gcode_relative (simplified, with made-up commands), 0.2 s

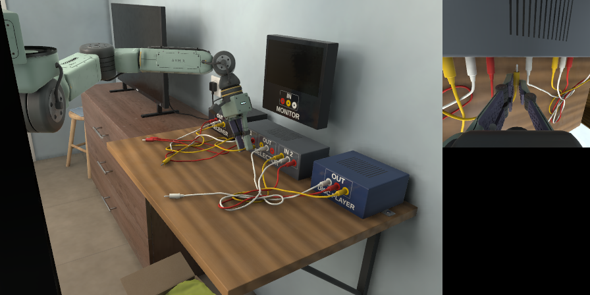R 780 -5 57, 8 -39 -92, -5 -92 39, 10. Base. Camera 148 -783 458, 53 76 -38, 83 -56 2

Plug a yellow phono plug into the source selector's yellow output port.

G91 G1 X1.2 Y0.0 Z-0.1 A0.0 B0.0 C0.5 S0.0
